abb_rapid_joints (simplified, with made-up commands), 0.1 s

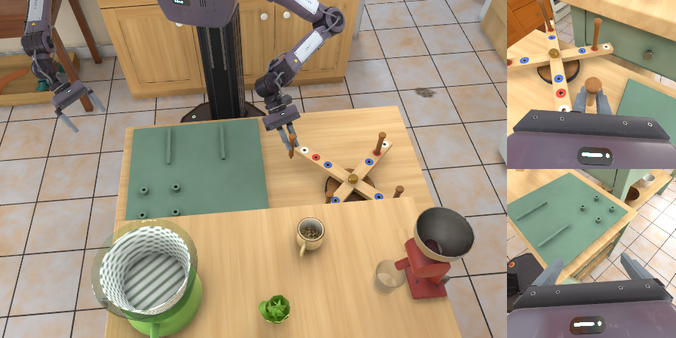R joints 81 76 -97 98 -40 25 -131, 528 -273 190, 31 64 -71, 92 -38 6, 110. L joints -19 54 -5 122 8 -73 -109, 477 421 161, 57 51 -64, 67 -74 0, 17. Torso joints 692. Camera 1347 530 1268, -55 -16 -82, -23 97 -3
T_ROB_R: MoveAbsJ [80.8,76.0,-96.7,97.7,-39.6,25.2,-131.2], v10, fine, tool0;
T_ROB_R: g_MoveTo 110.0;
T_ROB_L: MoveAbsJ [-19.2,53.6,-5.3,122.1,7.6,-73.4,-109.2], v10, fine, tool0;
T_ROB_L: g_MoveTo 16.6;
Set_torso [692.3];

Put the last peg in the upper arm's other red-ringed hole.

T_ROB_L: MoveAbsJ [-22.7,53.2,-1.0,122.4,5.9,-73.7,-107.4], v200, fine, tool0;
T_ROB_L: g_MoveTo 0.5;
